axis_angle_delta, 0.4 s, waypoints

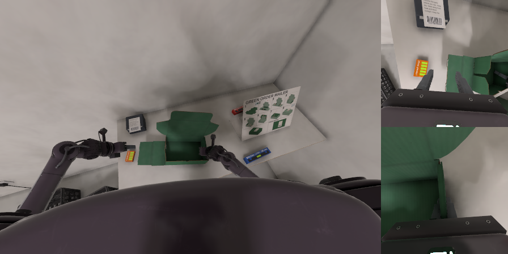R 422 -120 822, 45 20 -87, -1 -98 -22, 9. L 419 319 955, 34 -32 -88, -1 -94 34, 55. Base. Head -5 59. Camera 120 -5 1635, 51 -5 -86, -9 -100 0

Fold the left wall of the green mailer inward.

right position: 0.0 0.0 -0.4; rotation: 0.93 -0.35 -0.12 3.8; gripper: 0.0
left position: 0.2 -0.3 -8.0; rotation: -1.00 0.00 -0.01 13.5
base: 0.0 0.0 0.0
head: -0.1 0.0
